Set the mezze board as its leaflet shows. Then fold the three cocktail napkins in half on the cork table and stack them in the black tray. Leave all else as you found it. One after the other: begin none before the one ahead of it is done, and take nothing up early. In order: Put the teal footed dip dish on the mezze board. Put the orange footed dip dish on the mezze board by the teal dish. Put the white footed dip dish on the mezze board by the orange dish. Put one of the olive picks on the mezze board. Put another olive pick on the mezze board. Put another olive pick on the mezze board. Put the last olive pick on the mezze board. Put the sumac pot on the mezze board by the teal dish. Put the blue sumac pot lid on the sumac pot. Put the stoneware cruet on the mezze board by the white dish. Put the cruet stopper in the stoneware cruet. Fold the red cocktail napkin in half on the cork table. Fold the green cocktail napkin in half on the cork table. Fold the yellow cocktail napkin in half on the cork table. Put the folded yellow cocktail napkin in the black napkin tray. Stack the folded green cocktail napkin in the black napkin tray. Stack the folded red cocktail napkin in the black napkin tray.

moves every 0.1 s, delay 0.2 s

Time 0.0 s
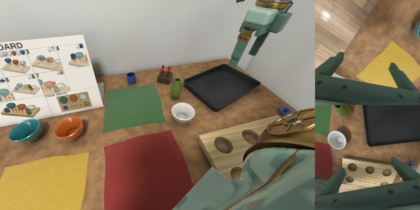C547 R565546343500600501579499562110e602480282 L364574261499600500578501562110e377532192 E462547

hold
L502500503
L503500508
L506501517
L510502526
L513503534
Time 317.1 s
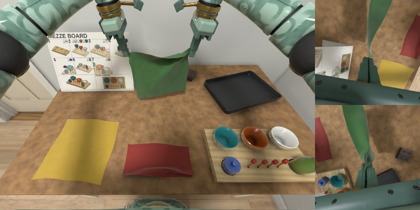C551 R533565366486599499500501600002e578530308 L470564366514599500501500400001e424531309 E500552

R500505496 L500504497
R500509494 L500509495
R500512492 L501512492
R500515490 L500515490
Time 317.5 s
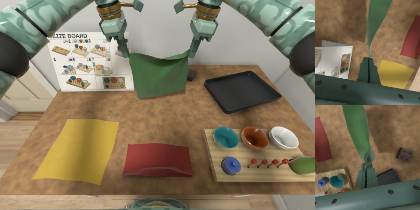C551 R533566366486599499500501600002e579530308 L470565366514599500501500400001e423531309 E500552

R500516488500499501500 L500516488
R500516487 L500516487
R500515485 L500514485
R500514484 L500513484
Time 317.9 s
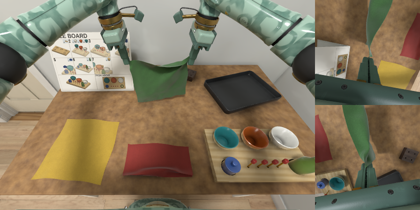C551 R533572362486599500500500600002e584535307 L470571362513599501501500400001e419536308 E500552

R500513483 L500513484
R500513484 L500513484
R500513484 L500513484
R500513484 L500514484
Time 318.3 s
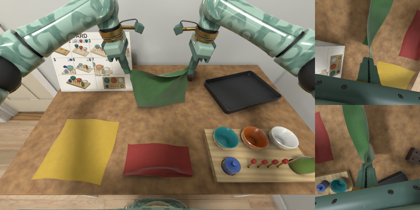C551 R532578356486599500499500600002e589539305 L470578356513599501501501400001e414540306 E500552

R500513484 L499513484
R500513484e509512494 L500513483
R500513483 L500513484
R500513484 L500514484
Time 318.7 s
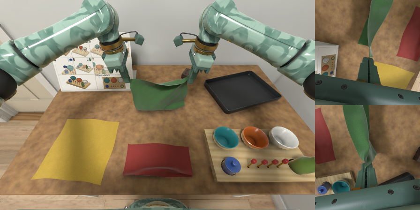C551 R532584350486599500499500600002e594543303 L470584349513599501501500400001e409544304 E500552

R500513484 L500513484
R500513484 L500513484
R500514483 L500513484
R500513484 L500513484
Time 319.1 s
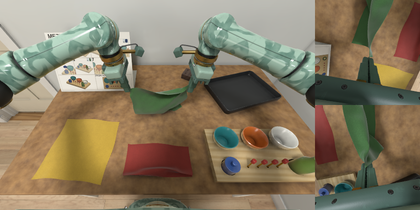C551 R532590343486599500499500600002e597547301 L470590343513599501501500400001e405548301 E500552

R500513484 L500513484
R500513484 L500513484
R500513484 L500513484
R500512485 L500512485
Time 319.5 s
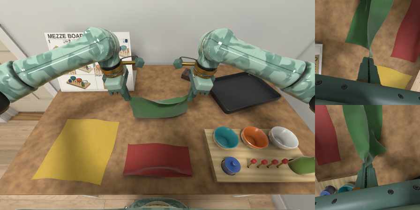C551 R533596337486599500499500600002e600551298 L470595336513599501501501400001e402551299 E500552

R500510486 L500511487
R500508490 L500507490
R500505494 L500504493
R500502497 L500502497
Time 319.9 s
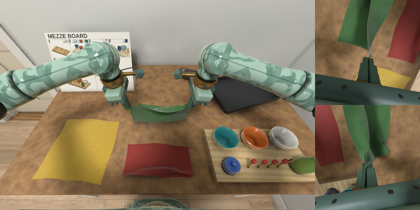C551 R533601330486599500500500600002e603554296 L470601331513599501501501400001e400555297 E500552

R500500498
hold
hold
hold
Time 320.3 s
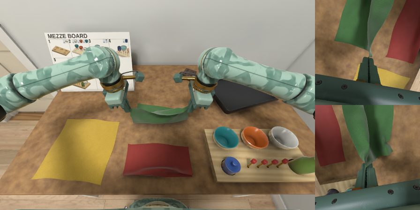C551 R533602329486599500499500600002e604555295 L470602329513599500501500400001e399555296 E500552

R500498501 L500498501
R500497503 L500497502
R500495504 L500495504
R500494506 L500493505
R500492508 L500490507
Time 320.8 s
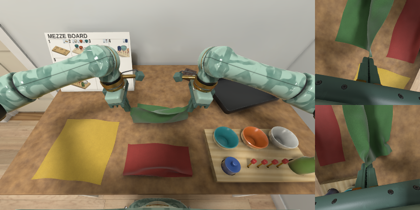C551 R533602330486599500499500600002e603555295 L470601330513599500501500400001e399555296 E500552

R500490510 L500488509
R501487512 L500486512
R501486514 L500485513
R500485515 L500483514
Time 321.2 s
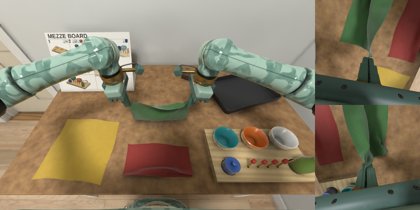C551 R533598333486599500499500600002e602553297 L470597333513599500501500400001e400553298 E500552

R500484515 L500482515
R500484516 L500482515
R500484516 L500483515
R500484516 L500483515
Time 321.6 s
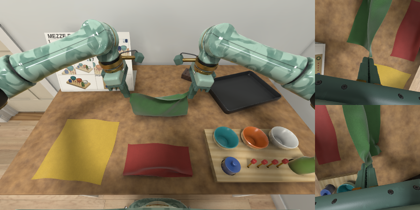C551 R533592340486599499499500600002e600549299 L470590339513599500501500400001e403548300 E500552

R500485516 L500483515
R500485516 L499483515
R500485517 L500483516e510494505
R501485517 L500484517
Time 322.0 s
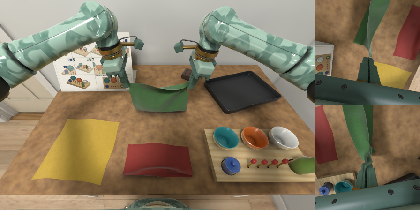C551 R533586347486599499499501600002e596545302 L470583346513599500501500400001e406543303 E500552

R501486517 L500485517
R500486517 L500485517
R499486517 L500485517
R500486518 L500485518
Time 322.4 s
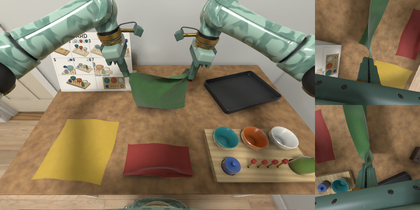C551 R533580354485599499499501600002e592541304 L470577353514599500501500400001e411540305 E500552

R500487518501500499500 L500486518
R500487518 L500486518501500500500
R500487517 L500487518
R500487517 L500487518
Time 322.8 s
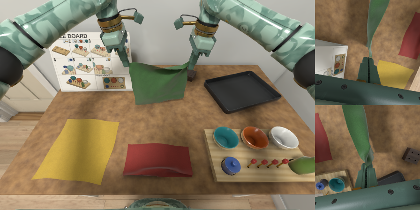C551 R533574362486599499499501600002e585537307 L470571361514599500501500400001e417536307 E500552

R500487516 L500487517
R500489514 L500489515
R500490513 L500490513
R500492511 L500492510
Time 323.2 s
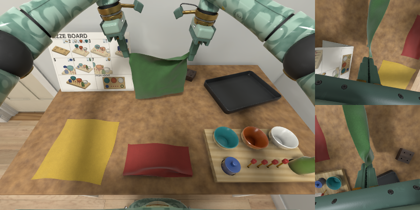C551 R533569369486599499499501600002e577533309 L470565368514599500501500400001e425531309 E500552

R500494508 L500493508
R500495505 L500495506
R500496503 L500497504
hold
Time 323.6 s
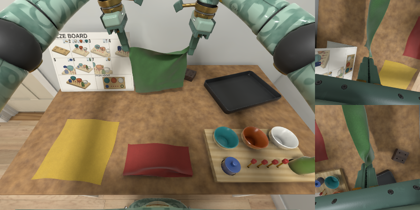C551 R533566373486599499499500600002e571530310 L470562373514599500501500400001e432528310 E500552

hold
L500499499
hold
hold
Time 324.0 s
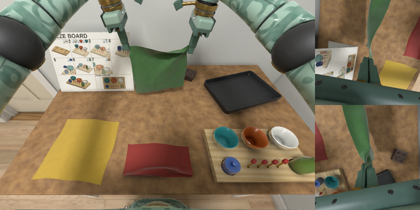C551 R533566374486599500499500600002e569529310 L470562374514599501501500400001e434527310 E500552

hold
hold
hold
hold
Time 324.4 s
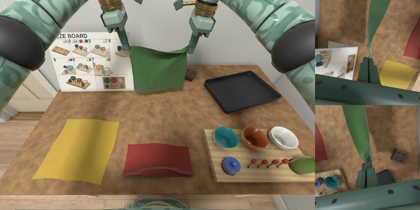C551 R533566374486599500499500600002e569529310 L470562374514599501501500400001e434527310 E500552

hold
hold
hold
hold
hold
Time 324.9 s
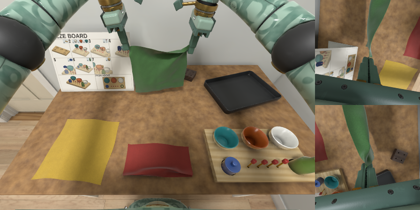C551 R533566374486599500499500600002e569529310 L470562374514599501501500400001e434527310 E500552

hold
hold
hold
hold
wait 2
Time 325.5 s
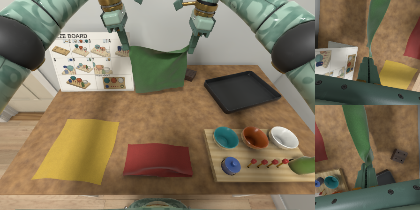C551 R533566374486599500499500600002e569529310 L470562374514599501501500400001e434527310 E500552

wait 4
R500500499500500499500
R500500499500500497500
R501501499500500495500 L500500499500500499500
R502502499500500493500
R503503499500500490500 L500500498500500498500
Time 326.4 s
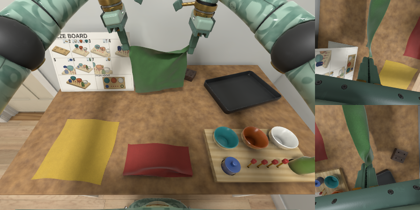C551 R533566374488599500499500600002e568529310 L470562374514599501501500400001e434527310 E500552

R503504498501500488500 L500500498500500498500
R503504498501500486500 L500501498500500498500
R503504498500500486500 L501501498500500498500
R503504498500500486500 L501501498500500498500
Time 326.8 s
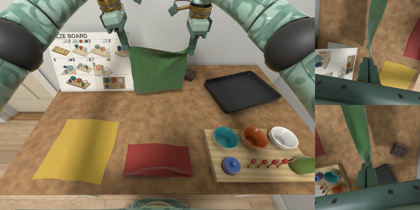C551 R534568374501600500499500600002e564528310 L470562373516599501501500400001e432528310 E500552

R503504498500500487500 L500501498500500498500
R503502498500500489500 L500500498500500498500
R502501498500500491500 L500499498500500498500
R501501499501500494500
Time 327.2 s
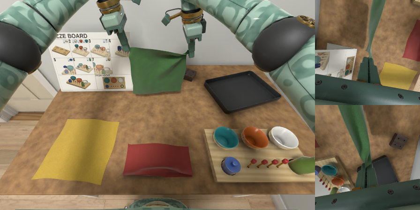C551 R535570373521598500499500600002e557528310 L470563373519598501501500400001e430529310 E500552

R501501499500500496500 L500500499
hold
hold
hold
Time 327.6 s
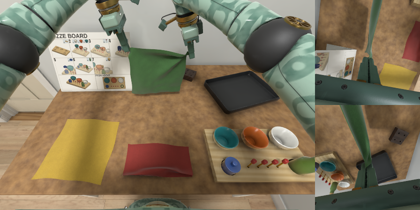C551 R536571373530595500500500600002e554528310 L470563372520598500501500400001e429530310 E500552

hold
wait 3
R500501498 L500500498
R500502497 L500501497
R500503496 L500503496
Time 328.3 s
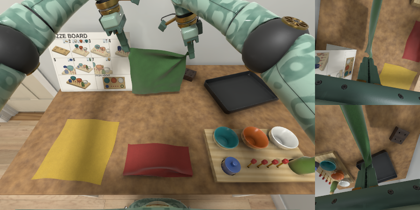C551 R536571373531595500500501600002e553528310 L470563372520598500501500400001e429530310 E500552

R500504495 L500505495
R500506493 L500506493
R500508491 L500507491
R501509489 L499509489
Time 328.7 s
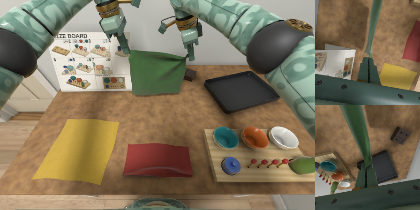C551 R536573371531595500500500600002e556529310 L470565371520598501501500400001e427531309 E500552

R500511488 L500510488
R500511487 L500510487
R501511486 L500510486
R500510485 L500510485
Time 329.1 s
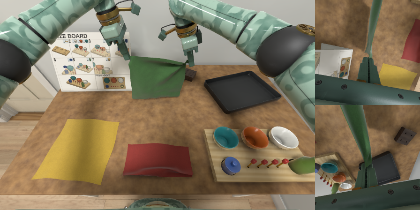C551 R536576368531595500499500600002e563531310 L470569367520598501501501400001e422535308 E500552

R500509485 L500509485
R500508484 L500509484
R500508484 L499508484
R501508484 L500507484
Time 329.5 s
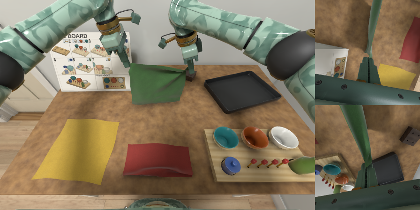C551 R536581361531595500499500600002e569533310 L470574361520598501501501400001e416539307 E500552

R501509484 L500508484
R500509484 L500509485
R500509485 L500509485
R500509485 L499509485
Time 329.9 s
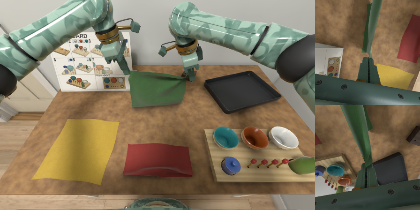C551 R536585354531595500499500600002e575534309 L470577354520598501501501400001e411541305 E500552

R500510486 L500510485
R500511486 L500511486
R500511486 L500511487
R501511486 L500511487
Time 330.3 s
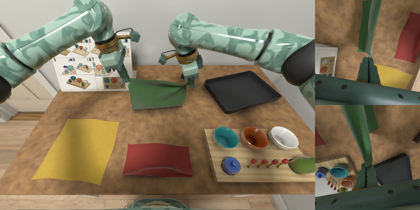C551 R536588349531595500500500600002e579535309 L470581349520598501501501400001e406544302 E500552

R500512486 L500511486
R500512487 L500511486
R500511487 L499511487
R500511486e507510497 L499512487
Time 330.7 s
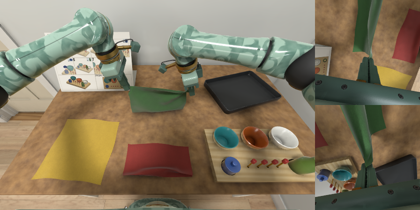C551 R536594343531595500500500600002e581538308 L470587343520598501501501400001e403548300 E500552

R500511486 L500511486
R501511487 L500511486
R501512487 L500511487
R500511487 L500511487
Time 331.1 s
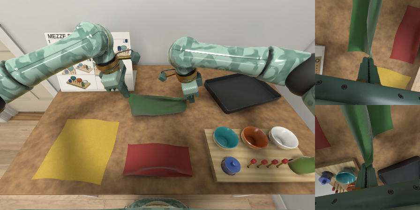C551 R536599338531595500500500600002e584541307 L470592337520598501501501400001e400551298 E500552

R500510487 L500510487
R500509488 L500509489
R500508490 L500508490
R500506492 L500506492
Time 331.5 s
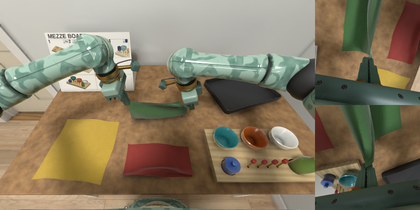C551 R536604332531595500500500600002e586544306 L470596332520598501501501400001e398554296 E500552

R501505494 L500505494
R501504495 L500503495
L500502496
R500501498
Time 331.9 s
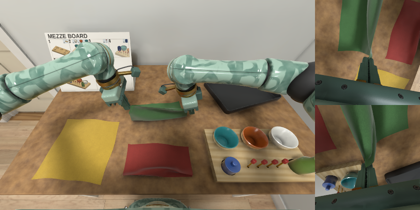C551 R536607330531595500500500600002e586546306 L470599329520598501501501400001e397556295 E500552

hold
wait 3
R500500501 L499500501
R499500503500499500500 L499501503
R499501505 L499503505
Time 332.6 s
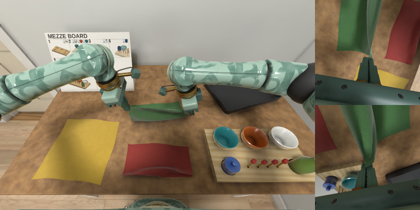C551 R536607329531595500500500600002e587546306 L470600329520598501501500400001e397556294 E500552

R499503508 L498504507
R499504511 L498505510500499500500
R498504513500499500500 L497505513
R497505514 L497506514500498500500
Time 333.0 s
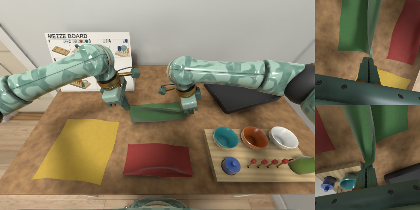C551 R536608331531595500499500600002e586547306 L470601331520598500501500400001e397557294 E500552

R497506515501498500500 L497508514
R498506515 L497509514
R498506515 L497509514500499500500
R498506515500499500500 L497509513499498500500
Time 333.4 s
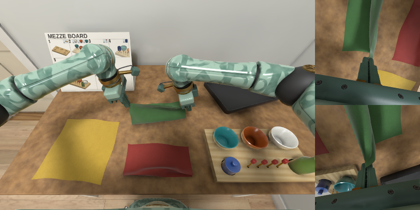C551 R535610337531595500498501600002e582549306 L469604337520598500503500400001e399558295 E500552

R497507515 L497510513498498501500
R498507514499498500500 L497510512498499501500
R498507514 L498510512498500501500
R498508514499499500500 L498511512497499501500
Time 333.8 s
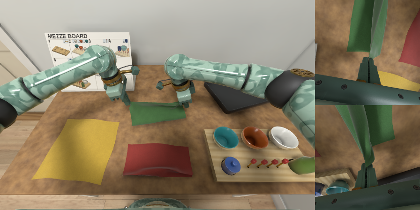C551 R534613344531595500496501600002e578552307 L467608343520598499505498400001e402560296 E500552

R497508514499499500500 L498511511497499501500
R498508514 L497511511498499501500
R498508513499499500500 L498511511498499501500
R498508513499498500500 L498512511497499501500
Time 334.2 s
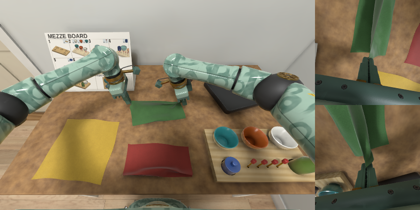C551 R533617350531595498495503600002e573555307 L466613348519598494506493400001e407561298 E500552

R498509513 L498513510497499501500
R498510513499499500500 L498513509497499501500
R498510512499499500500 L498513509497499501500
R497510512499499500500 L499514509497499501500
